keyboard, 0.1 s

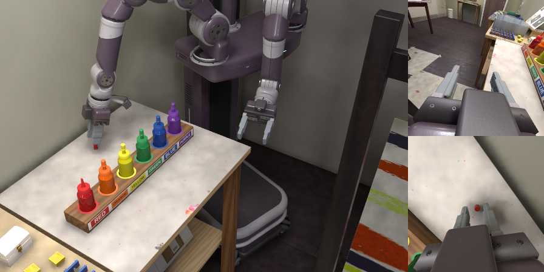R -357 949 1205, -24 96 -13, -47 0 88, 31. L 148 897 1143, -32 26 -91, -94 0 33, 68. Base. Camera 997, 0 62 79, 100 0 0

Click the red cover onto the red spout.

R> f7
